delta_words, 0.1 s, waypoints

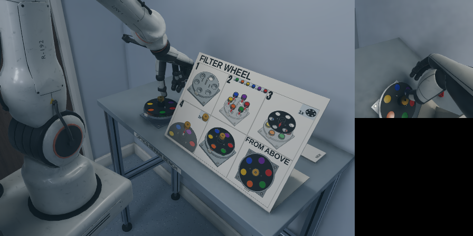R -23 454 938, -1 100 0, 60 1 80, 45, tips 26 33 177, 33 99 178, 9 99 178, -14 57 94, -30 56 84. Base. Camera 1408, 0 53 85, 100 0 0

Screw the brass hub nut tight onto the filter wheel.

R left 4 up 8 near 6 cw 1 open 37t502462499i500501500r501499500l500501499 B500500500
